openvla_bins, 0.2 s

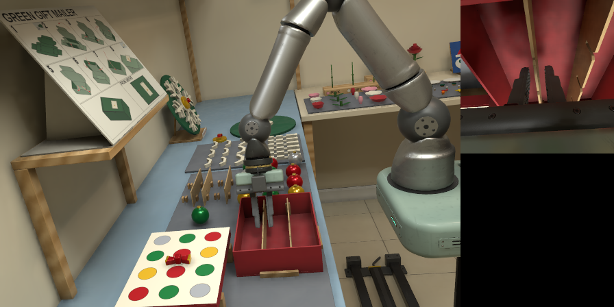R 80 163 955, 10 99 1, 99 -10 -14, 20. Base. Camera 551, -14 -93 -35

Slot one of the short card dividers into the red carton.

128 125 127 128 128 128 46 128 128 128
